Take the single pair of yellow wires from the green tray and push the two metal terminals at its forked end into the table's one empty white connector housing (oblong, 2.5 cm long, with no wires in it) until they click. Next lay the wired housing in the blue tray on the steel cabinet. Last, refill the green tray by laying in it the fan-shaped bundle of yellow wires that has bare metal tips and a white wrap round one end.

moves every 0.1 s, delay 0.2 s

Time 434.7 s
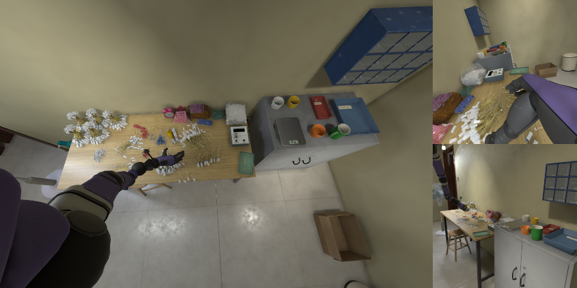C569 R428726330518562576598498479093t515490622i521603619m504605623r487605619l472601598e401631266

hold
Rt507504501i500503499m500501500
Rt534523501i501509496m500510498r500504498
Rt556553489i503523487m500522492r498514493l497504497
Rt550577469i505529479m500531486r497523486l494509493
Rt513585455i504525479m501533477r496528479l491515487
Rt486563463l492514485
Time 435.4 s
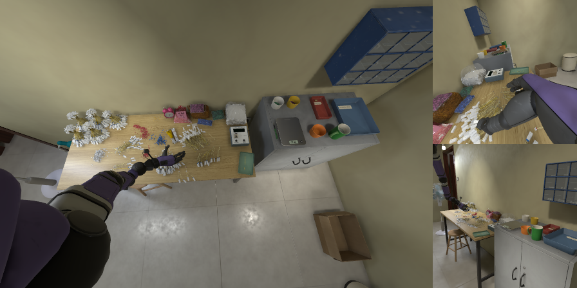C569 R428726330518562576598498479088t551513623i522615614m504616620r487611617l471603598e401631266

Ri501503497m500508492l496505494
Rt488510495i499495505m500499501r499505495l498502497
Rt494494506i493474521m499481516r499496504l499498502
Rt492479512i491444527m499432522r501456522l500485512
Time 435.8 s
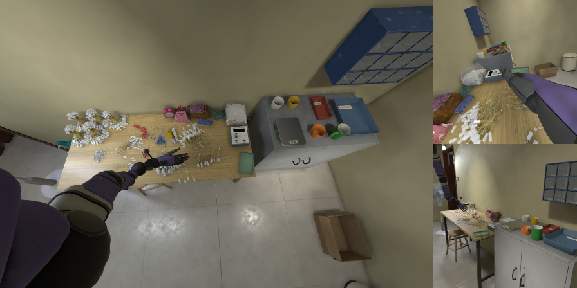C569 R428726330518562576598498479029t564599576i526639594m505648599r483638597l462618584e401631266

Rt483465511i493427518m501405499r506411509l509443517
Rt472458500i498443505m502419473r508407477l517424495
Rt474467493i500472498m499458470l516437475
Rt482478495m500483479l514472475
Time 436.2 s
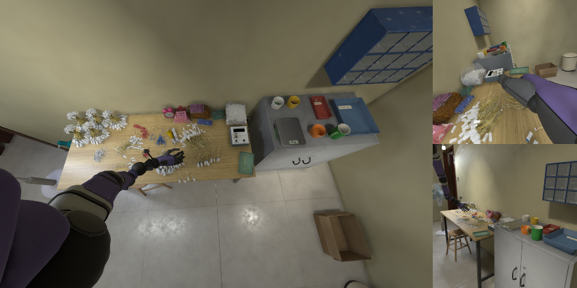C569 R428726330518562577598498479000t546575588i518569623m507566617r487571615l466579603e401631266

Rt491490497i500497499r501495492l507493488
Rt495497497m501497494r501497493l503498493
R499500497499498500500t497498498i500495498
R497500491497496500500l500499496
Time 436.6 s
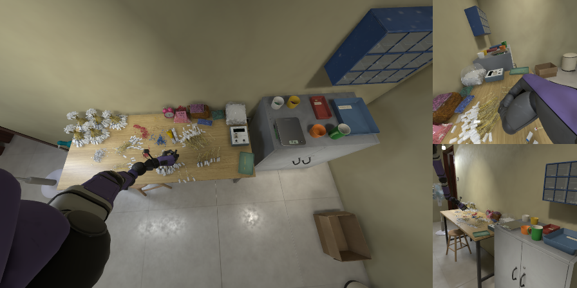C569 R428726330518562576598498479000t523547582i517554620m506537589r491533583l480533576e401631266

R495499485494493501500t499499499l500500498
R496499476491490501500i500499500
R497498470489487501500
R499499463487486501500
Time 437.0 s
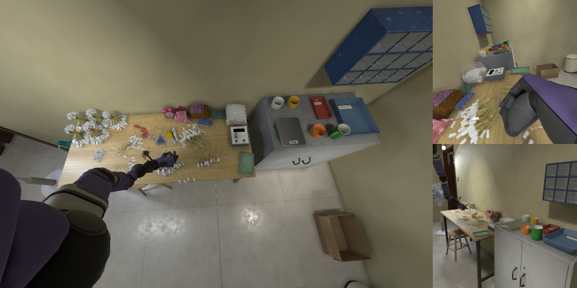C569 R426726326514565575599498484000t522546580i518550619m506537587r491532579l481532571e394625268

R503498461487487501500
R507498458486487501500
R512498456485487500500
R516499454485487500500
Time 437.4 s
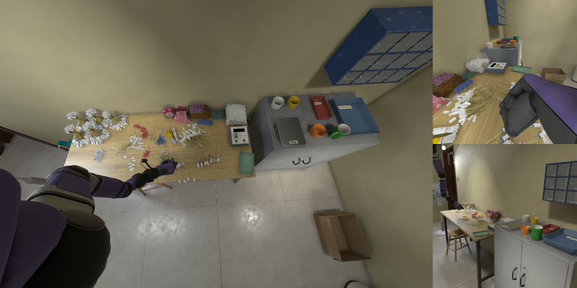C569 R425726312499576565600498503000t522545580i518550619m506537587r491532578l481532570e382615266

R521499453485488500500
R526499453484489499500
R530498454484490499500
R534498456485491498500
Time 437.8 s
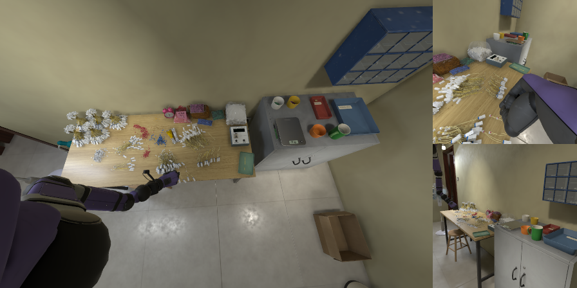C569 R431726293489587547598501521000t522545580i518550619m506537587r491532578l481532570e376611257

R538499458486492498500
R540499462486493498500
R543499464486494497500
R545499468486495496500
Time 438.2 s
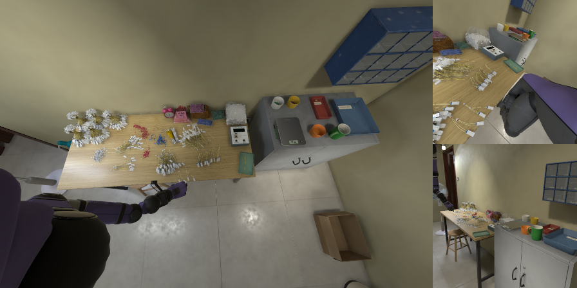C569 R444725275486595527594505533000t522545580i518550619m506537587r491532578l481532570e375614245

R547500470487496496500
R548500474488497496500
R549500476489497496500e526521467
R547499482490498496500
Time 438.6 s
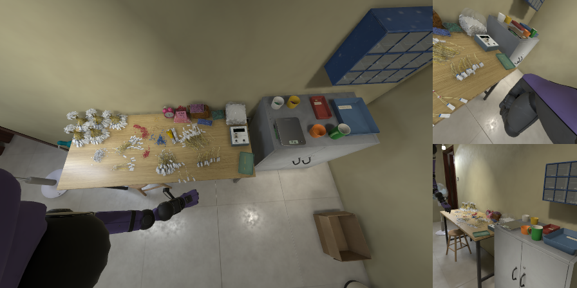C569 R464725259489599506592507539000t522545580i518550619m506537587r491532578l481532570e383623231

R546499483490498495500e523519506
R546499487491499495500
R548500488491500495500
R552500491491500494500
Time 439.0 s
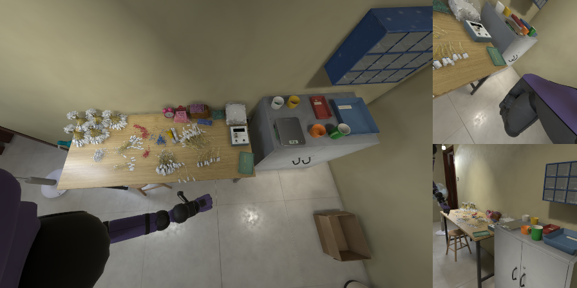C569 R481725252494600493591508541000t522545580i518550619m506537587r491532578l481532570e391629227

R555500496492501493500
R557499500492502492500
R556500503493503492500
R554500508494503492500
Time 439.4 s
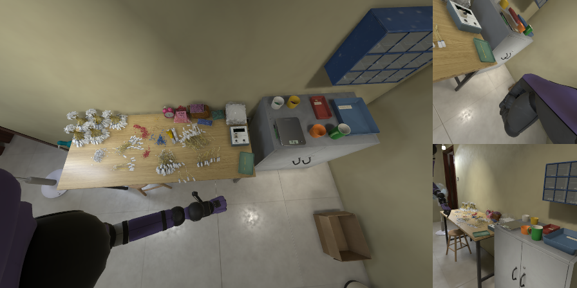C569 R502726248502598482592505540000t522545580i518550619m506537587r491532578l481532570e405637224

R554500513495504492500
R554500519496504491500
R552500523497505490500
R547500528499506490500
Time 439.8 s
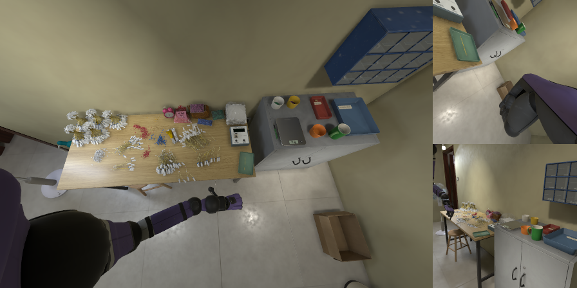C569 R524726250512596473593499536000t522545580i518550619m506537587r491532578l481532570e423644225

R544499533501507490500
R539499539503508491500
R534497544504509491500
R525488545506508492500
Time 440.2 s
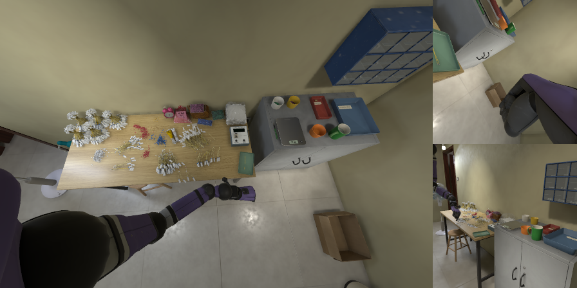C569 R544726261522593470595486528000t522545580i518550619m506537587r491532578l481532570e442648232

R517474542507507493500
R509464539507507495500
R505460541508507496500
R501461542510507497500
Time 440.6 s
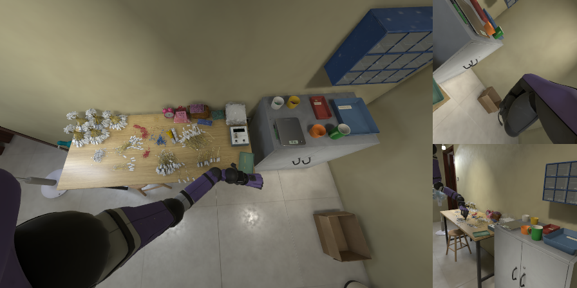C569 R556721278530592474595474516000t522545580i518550619m506537587r491532578l481532570e455647244

R496462542511507497500
R492463542512507498500
R488465542512507499500
R487471535510506500500
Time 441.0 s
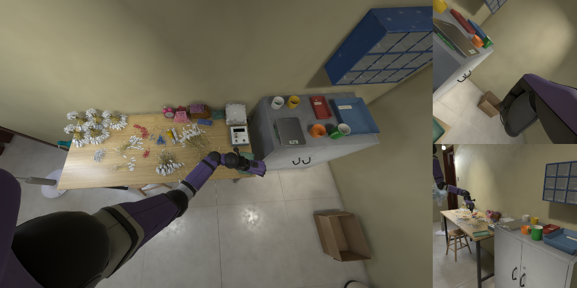C569 R557705295532593483595468503000t522545580i518550619m506537587r491532578l481532570e458646252

R488477528508504500500
R492487516505502501500
R496495507
hold
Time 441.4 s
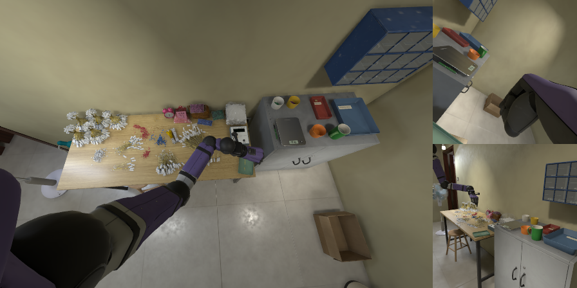C569 R552693310533594494594467490000t522545580i518550619m506537587r491532578l481532570e459644259

R500500500500500500500
hold
R500500500
R500503499
R500507499e500507500
R500513500e500514500
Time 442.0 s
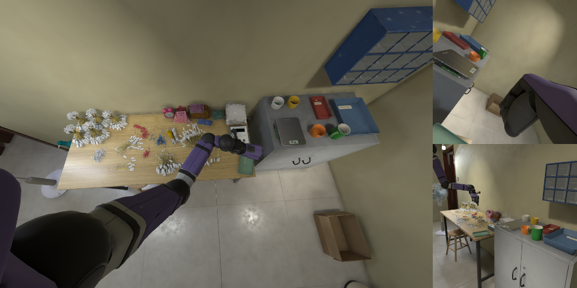C569 R551691312532595496594468489000t522545580i518550619m506537587r491532578l481532570e459644260

R500518500e500520500
R500522500e500521500
R500526500e500522500
R500527500e500522500
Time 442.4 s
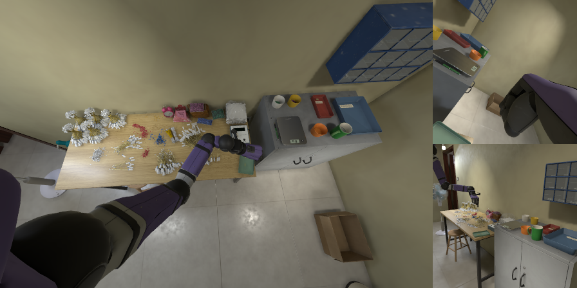C569 R551692312532595496594468489000t522545580i518550619m506537587r491532578l481532570e459644260

R500524500e500522500
R500522500e500522500
R500522500e500522500
R500523500e500522500
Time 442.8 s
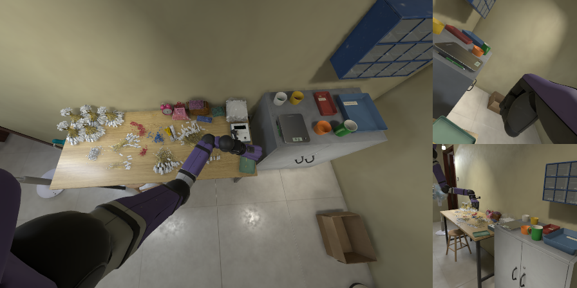C569 R551693311532595496594468489000t522545580i518550619m506537587r491532578l481532570e459644260

R500521500e500522500
R500522500e500522500
R500521500e500522500
R500521500e500522500
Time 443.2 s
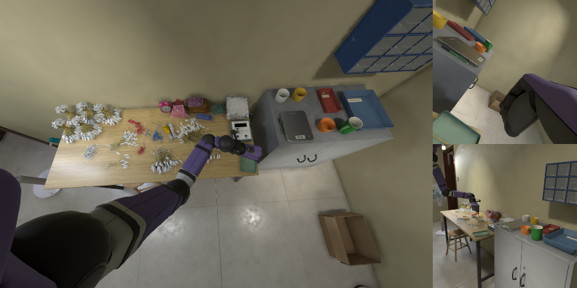C569 R551693311532595496594468489000t522545580i518550619m506537587r491532578l481532570e459644260

R500522500e500522500
R500522500e500522500
R500522500e500522500
R500521500e500522500
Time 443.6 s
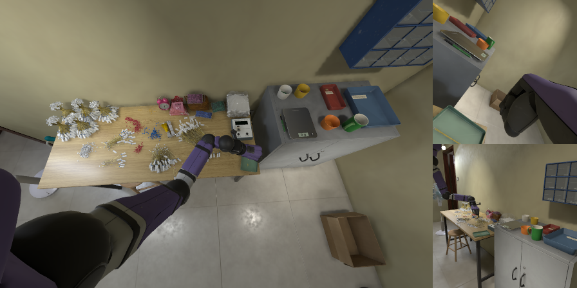C569 R551693311532595496594468489000t522545580i518550619m506537587r491532578l481532570e459644260

R500522500e500522500
R500522500e500522500
R500522500e500522500
R500522500e500522500
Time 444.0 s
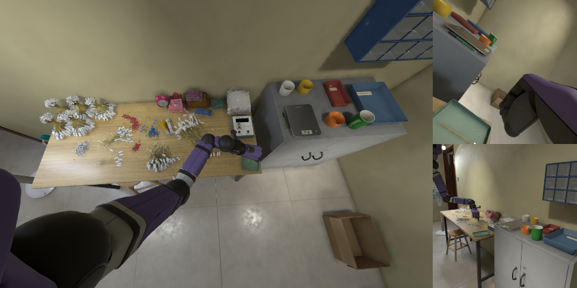C569 R551693311532595496594468489000t522545580i518550619m506537587r491532578l481532570e459644260

R500522500e500522500
R500521500e500522500
R500521500e500522500
R500521500e500522500
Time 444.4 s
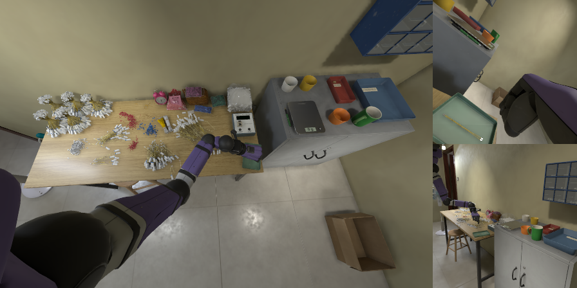C569 R551693311532595496594468489000t522545580i518550619m506537587r491532578l481532570e459644260

R500519500e500522500
R500515500e500521500
R500509500e500515500
R500504500
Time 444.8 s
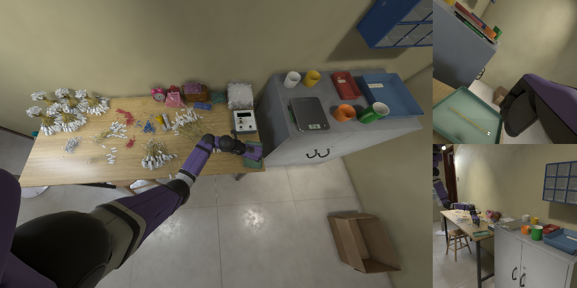C569 R551693311532595496594468489000t522545580i518550619m506537587r491532578l481532570e459644260

hold
hold
R500512498
R499522495500499500500
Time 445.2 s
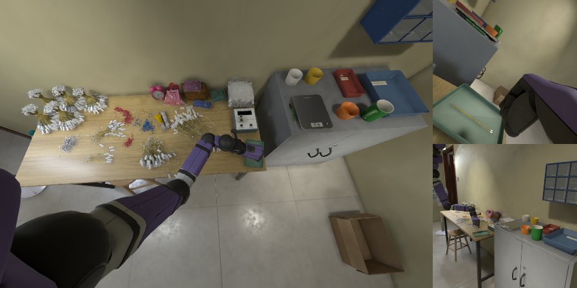C569 R551691311532595496594468489000t522545580i518550619m506537587r491532578l481532570e459644260

R498528493
R497527493500498500500
R499526497
R499523499
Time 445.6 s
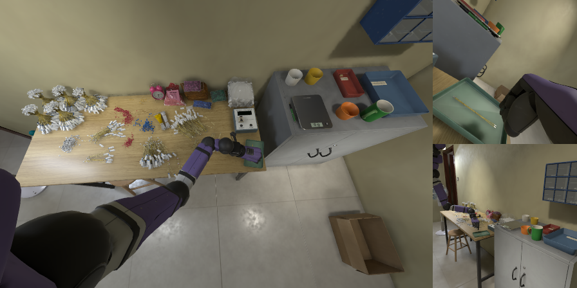C569 R550698310532595496594468490000t522545580i518550619m506537587r491532578l481532570e459645259

R500514501
R500506501
hold
hold
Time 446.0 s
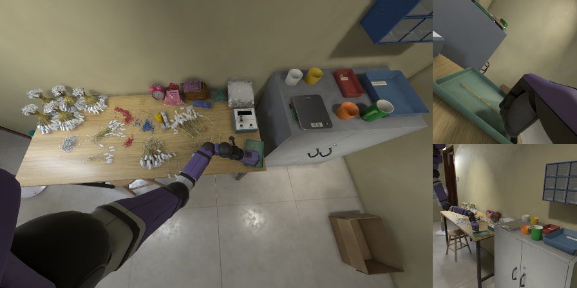C569 R550707309532595497594468491000t522545580i518550619m506537587r491532578l481532570e459645258

hold
R500503500
R501505500
R501506501
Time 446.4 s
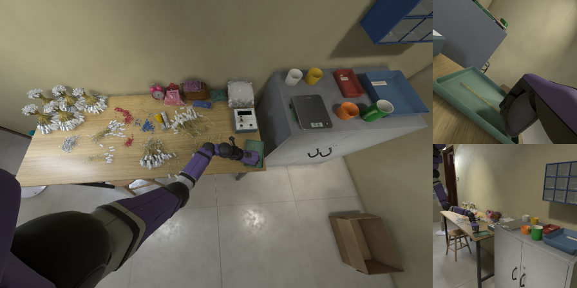C569 R550707309532595497594468491000t522545580i518550619m506537587r491532578l481532570e459645258

R501504501
R500503500
R500503499
Ri500499500
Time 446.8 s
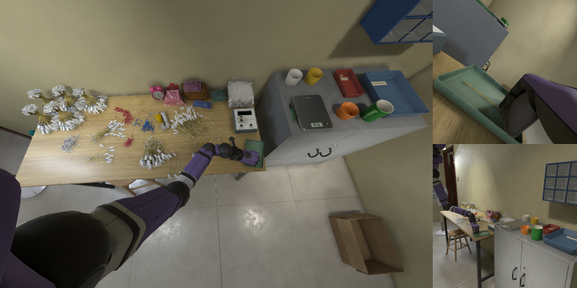C569 R550709309532595497594468491000t522545580i518550619m506537587r491532578l481532570e459645258

Ri500499500
hold
Ri500501500
hold
R499502501
R500502503
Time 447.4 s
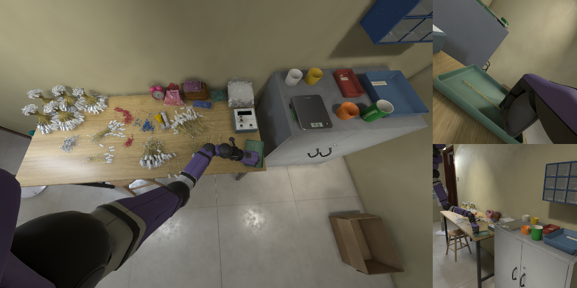C569 R551709309532595497594467491000t522545580i518549619m506537587r491532578l481532570e459645259

R500501506i500499500
R500501507500500500500i500499500
R500501506i500498499
R500501506i500499500
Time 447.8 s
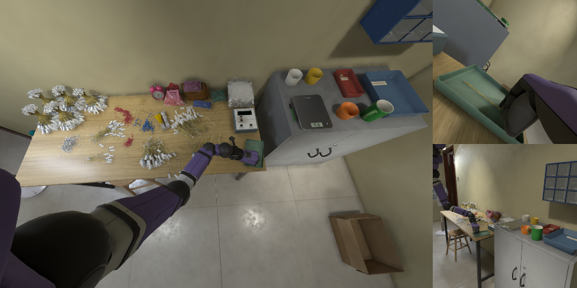C569 R551709310532595497594467491000t522545580i518550619m506537587r491532578l481532570e460644260

R500501505
Ri500501500
R500501501i500499500
hold
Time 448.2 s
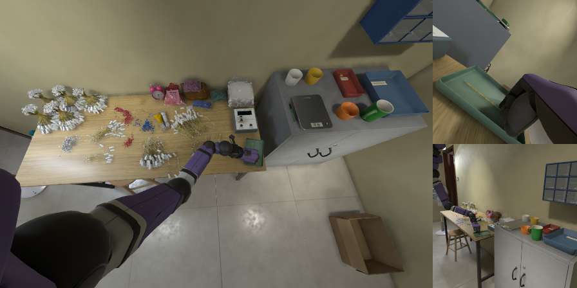C569 R551709313533594497594467491000t522545580i518550619m506537587r491532578l481532570e460644262

hold
R500501501
R499502503
R498502508
R497502512
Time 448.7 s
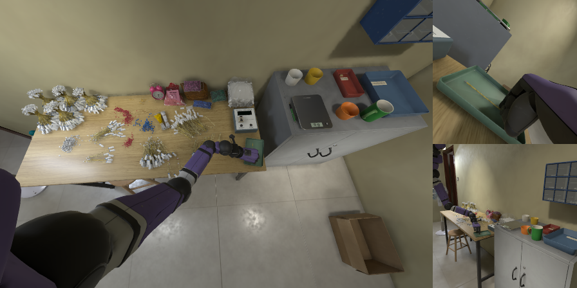C569 R551709313533594497594467491000t522545580i518550619m506537587r491532578l481532570e461643262

R497502515
R497502516
R497502516
R497502516
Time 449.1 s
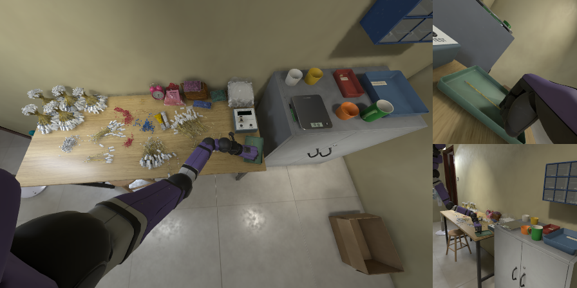C569 R550709318533594497594467491000t522545580i518550619m506537587r491532578l481532570e461642266

R498502512
R499502509
R500502508
R500502508
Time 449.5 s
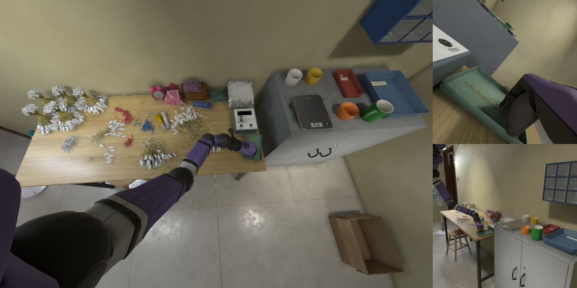C569 R549709323533594497594467491000t522545580i518550619m506537587r491532578l481532570e463640271

hold
Ri500498499
hold
hold
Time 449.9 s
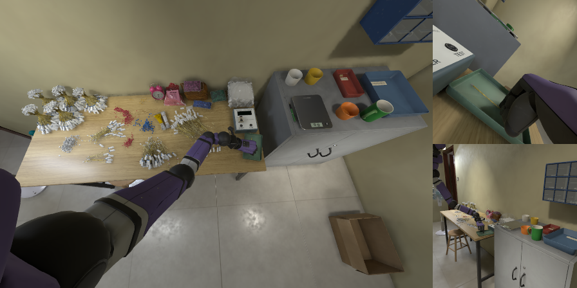C569 R550709325533594497594467491000t522545580i518550619m506537587r491532578l481532570e464638274

R499499499i501497499
R498497498i501496499
R497497494
R496498492i499501500
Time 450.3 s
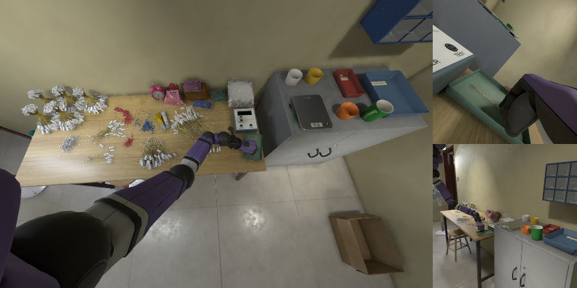C569 R549709325533595497594467491000t522545580i518549619m506537587r491532578l481532570e464639274

R496500492i499502501
R498502496
R500503499
R501503500
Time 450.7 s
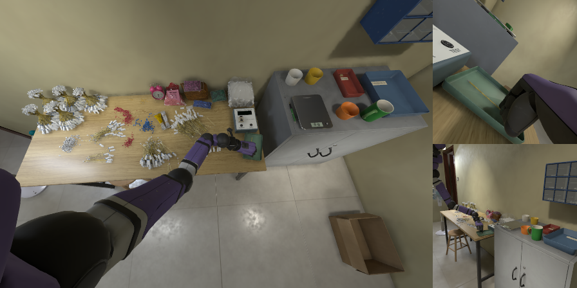C569 R548709322532595497594467491000t522545580i518549619m506537587r491532578l481532570e462640270

R500502500
hold
hold
hold
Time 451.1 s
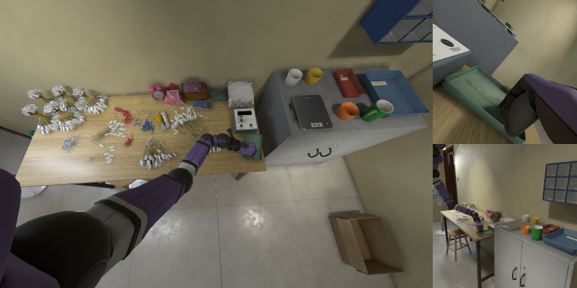C569 R548709322533594497594467491000t522545580i518550619m506537587r491532578l481532570e462640270

hold
R500502500
R500502502
R500502504
R500502505
R500502505
R501502506
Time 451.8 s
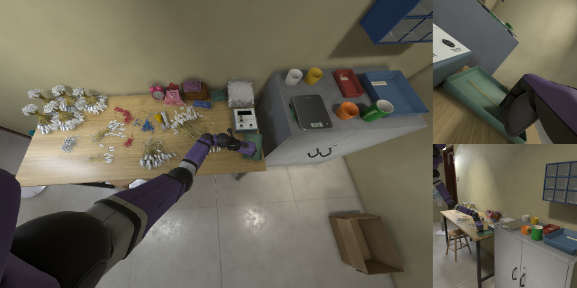C569 R548709323533594497594467491000t522545580i518550619m506537587r491532578l481532570e462640271

R501502506
Ri500499500
hold
Ri500498499
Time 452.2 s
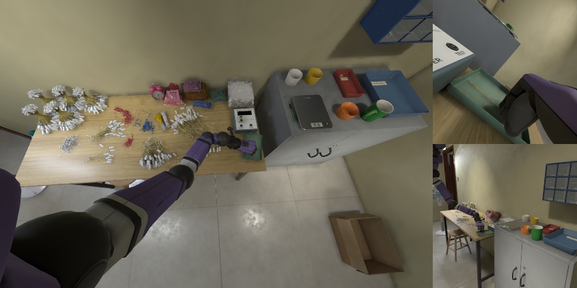C569 R549709325533594497594467491000t522545580i518550619m506537587r491532578l481532570e463639273

hold
hold
R499502501
R499502502i501497499
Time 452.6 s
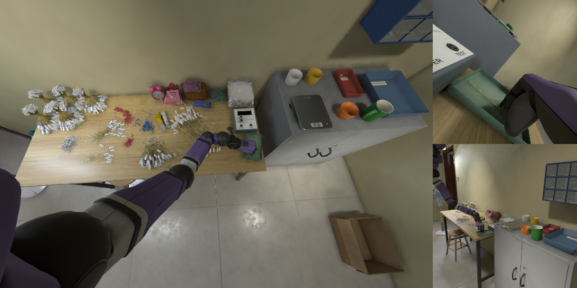C569 R549709325533594497594467491000t522545580i518550619m506537587r491532578l481532570e463639274

R499501503
R500499502i501496499
R500494501
R500488499500501501500i500499500
R500485496500502505500i499502501
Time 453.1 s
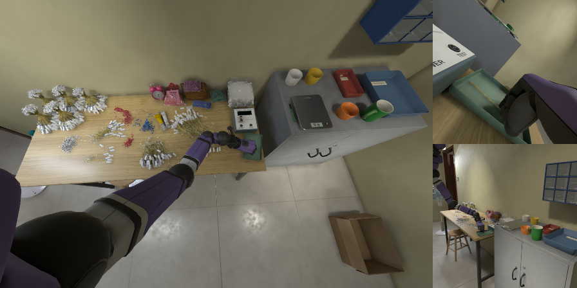C569 R549709326533594497594467491000t522545580i518549619m506537587r491532578l481532570e463638274

R501484493500504510500
R502484490500505513500
R502484490500505514500
R501485490499505514500
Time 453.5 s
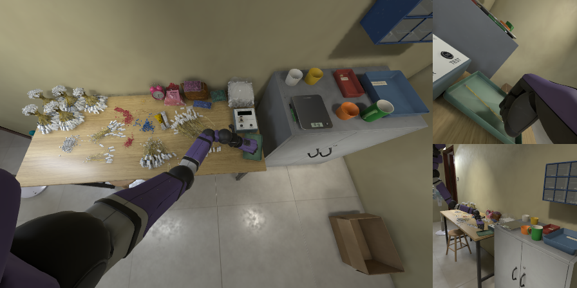C569 R548704324526596496596474488000t522545580i518550619m506537587r491532578l481532570e463639273

R501486491499504513500
R501490496500503509500
hold
R499500499
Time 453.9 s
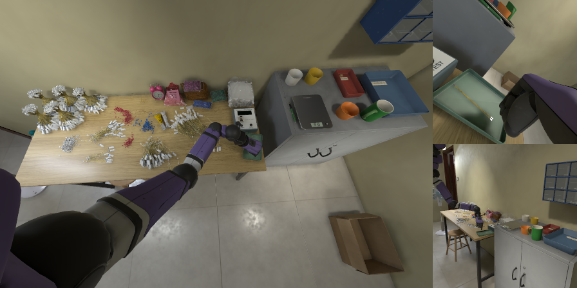C569 R548698321508600495598492482000t522545580i518550619m506537587r491532578l481532570e467637274

hold
hold
Rt499500502i499503501
Rt498498513i498516503
Rt496480535i498534503
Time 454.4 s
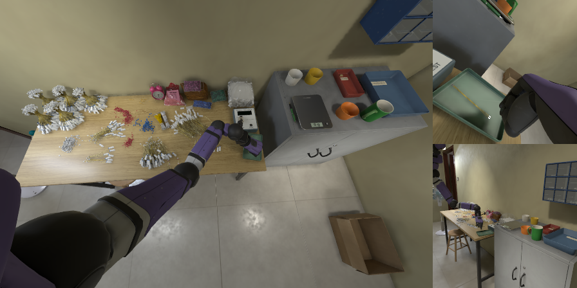C569 R548697320504600495598495480000t522545580i518550619m506537587r491532578l481532570e468637275

Rt495458539i499544499
Rt495448526i500536496l501500500
Rt498467509
Rt499482500
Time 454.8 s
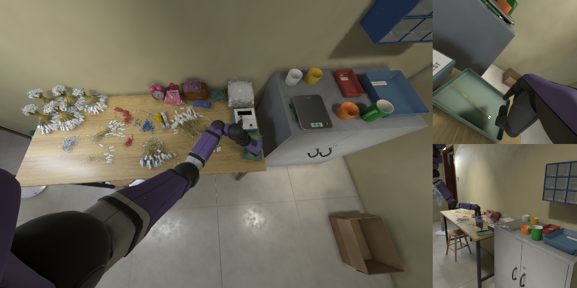C569 R548697320504600495598495480017t518528614i515583623m506537587r491532578l481532570e468637275

hold
hold
Rt500507499i500493502
Rt500512500i500490503
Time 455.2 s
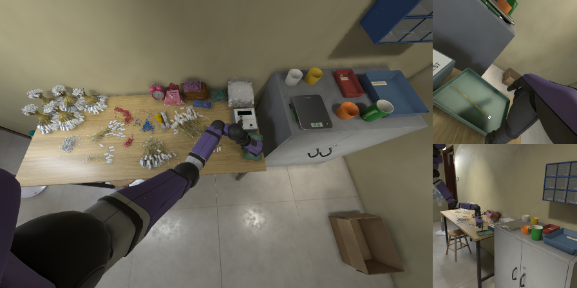C569 R548697320504600495598495480063t515491623i516603619m506537587r491532578l481532570e468637275

Rt500511499
Rt500509497i499493501
Rt500511489i499491494
Rt500510487i501487484
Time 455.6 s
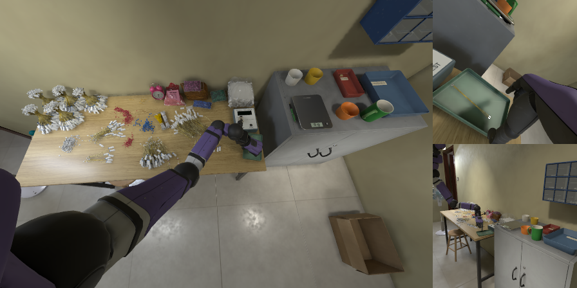C569 R548697320504600495598495480049t515501622i516594621m506537587r491532578l481532570e468637275

Rt501510488i502489484
Rt502511492i502491490
Rt501511495i501490497
Rt501511497i501490499
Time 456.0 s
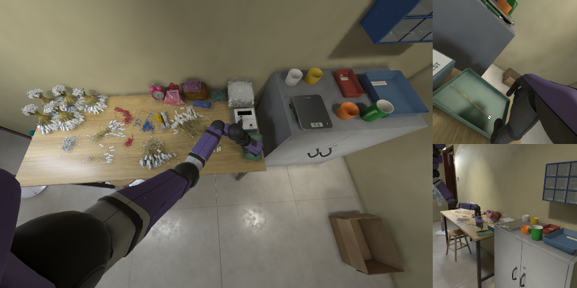C569 R548697320504600495598495480029t516514609i516580609m506537587r491532578l481532570e468637275

Rt500511499i501488499
Rt500504500i500498499r500499499
Rt500506497i501492496m500499497r500499497l501499498
Rt501500500i500496500m500500501r500500499l501500500
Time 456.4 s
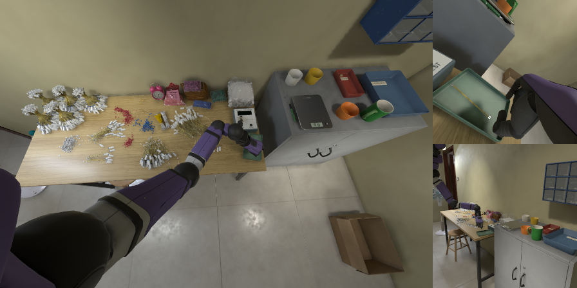C569 R548697320504600495598495480009t517528604i518567605m506536587r491532578l481532570e468637275

Rm500500501
Rt500501501i500500501r500500501
Rt500503499i501495498m500500499r500499500
Rt500511494i502489493m500499496r500499496l501500497
